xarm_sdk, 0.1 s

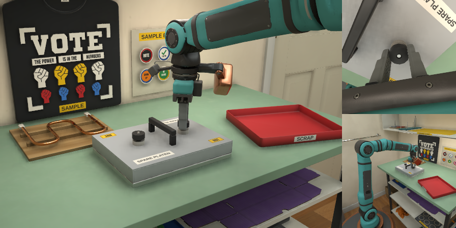R 679 41 77, 0 0 -100, 75 -66 0, 29. Camera -69 590 432, 78 -53 -34, -56 -83 2
arm.set_servo_cartesian([679.4, 40.7, 76.6, 179.9, 0.0, 48.7])
arm.set_gripper_position(223)

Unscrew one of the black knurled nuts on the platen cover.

arm.set_servo_cartesian([679.4, 41.4, 76.4, 179.9, 0.0, 84.7])
arm.set_gripper_position(5)
